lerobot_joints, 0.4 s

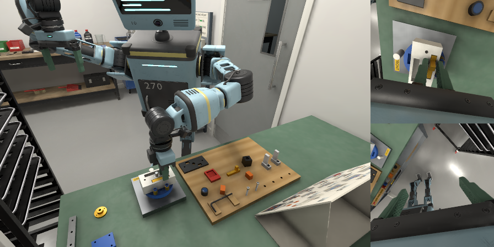R joints 138 47 -84 98 118 -115 58, 410 -257 409, 0 0 -100, 0 -100 0, 110. L joints 111 23 -102 77 -84 81 0, 560 132 106, 1 0 -100, 80 60 1, 19. Torso joints 480. Base. Camera 1008 296 603, -83 -16 -53, -19 98 0
{"right_j1.pos": 138.0, "right_j2.pos": 47.0, "right_j3.pos": -83.7, "right_j4.pos": 97.8, "right_j5.pos": 117.5, "right_j6.pos": -114.9, "right_j7.pos": 58.2, "right_grip.pos": 100, "left_j1.pos": 110.7, "left_j2.pos": 22.9, "left_j3.pos": -102.2, "left_j4.pos": 76.5, "left_j5.pos": -83.7, "left_j6.pos": 80.8, "left_j7.pos": -0.4, "left_grip.pos": 17, "t1.pos": 480.1, "forward.pos": 0.0, "left.pos": 0.0, "turn_left.pos": 0.0}

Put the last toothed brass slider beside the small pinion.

{"right_j1.pos": 138.0, "right_j2.pos": 47.1, "right_j3.pos": -83.6, "right_j4.pos": 97.8, "right_j5.pos": 117.6, "right_j6.pos": -115.0, "right_j7.pos": 58.2, "right_grip.pos": 100, "left_j1.pos": 111.8, "left_j2.pos": 23.1, "left_j3.pos": -101.7, "left_j4.pos": 76.8, "left_j5.pos": -83.1, "left_j6.pos": 81.8, "left_j7.pos": -0.3, "left_grip.pos": 23, "t1.pos": 480.1, "forward.pos": 0.1, "left.pos": 0.0, "turn_left.pos": 0.0}
